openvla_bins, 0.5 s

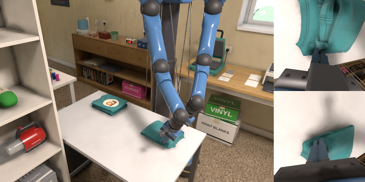R 151 273 1161, -27 68 68, -71 -62 33, 4. L 245 220 1262, -34 72 60, -71 -62 34, 6. Base. Camera 823, 2 -88 -47

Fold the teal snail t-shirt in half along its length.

129 131 129 130 125 133 0 129 131 129 132 126 131 17 128 128 128
